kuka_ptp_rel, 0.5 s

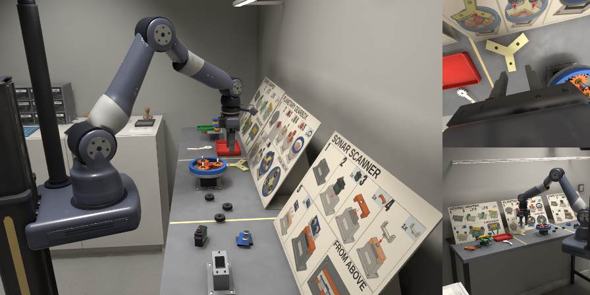R joints -16 42 76 0 63 28, 543 137 89, -1 -1 -100, -20 -98 1, 40. Torso joints 513. Base. Camera 71 -1026 529, 33 88 -33, 94 -35 -1

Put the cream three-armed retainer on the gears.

PTP_REL {A1 -0.83, A2 6.53, A3 -0.87, A4 0.44, A5 -5.79, A6 6.60}
